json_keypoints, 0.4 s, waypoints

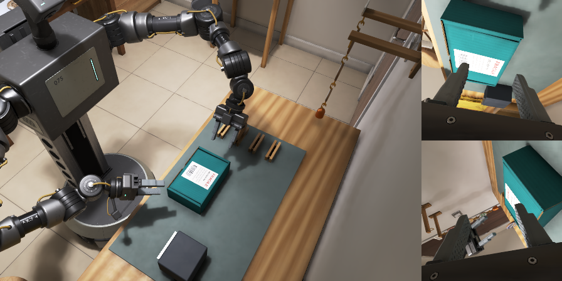R 545 -119 158, 73 63 -27, -30 -6 -95, 60. L 629 153 170, 1 -53 -85, 100 1 0, 60. Base. Camera 926 -484 1090, -29 53 -80, 86 51 3
{"right": {"points": [457.9, -195.2, 190.4, 557.1, -116.9, 196.7, 533.0, -121.3, 120.2]}, "left": {"points": [628.4, 216.3, 272.1, 669.0, 153.0, 170.5, 589.4, 152.5, 170.1]}, "base": [0.0, 0.0, 0.000]}

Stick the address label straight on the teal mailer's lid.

{"done": true}
